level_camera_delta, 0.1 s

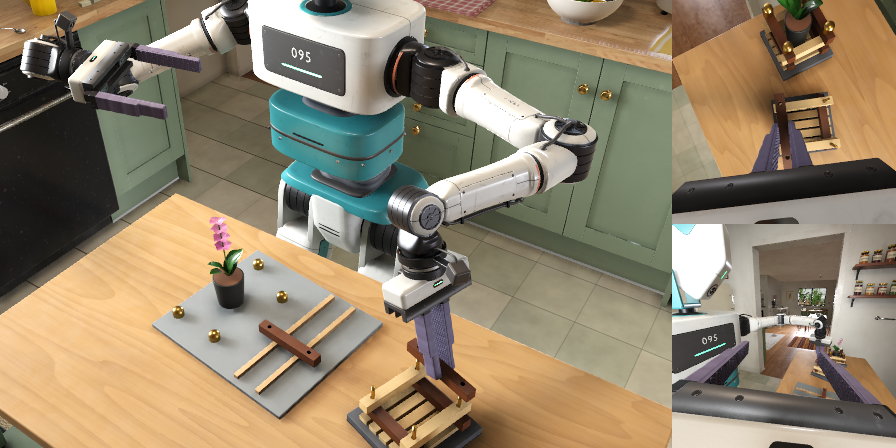R -274 570 1111, 96 7 -27, -28 13 -95, 128. L 150 842 732, 18 96 -23, -79 0 -61, 17. Base. Camera 952, 0 61 79, 100 1 0

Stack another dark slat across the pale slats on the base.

R500500500 L499502500500500500483 B500500500
